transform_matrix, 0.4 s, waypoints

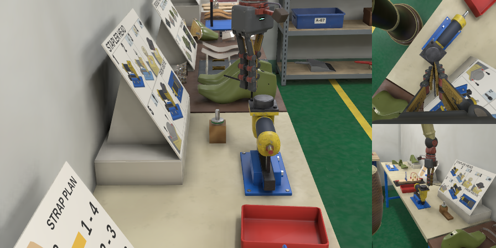R 524 63 995, 1 0 -100, 71 71 1, 3. Base. Camera 583 1171 1355, 8 -92 -39, -100 -7 -3
matrix: -0.705 0.709 0.015 0.524 0.709 0.706 0.002 0.063 -0.009 0.012 -1.000 0.995; gripper: 0.003
base: 0.000 0.000 0.000

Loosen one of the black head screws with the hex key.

matrix: 0.222 0.975 0.016 0.519 0.975 -0.222 0.001 0.062 0.005 0.016 -1.000 0.995; gripper: 0.000
base: 0.000 -0.001 0.000
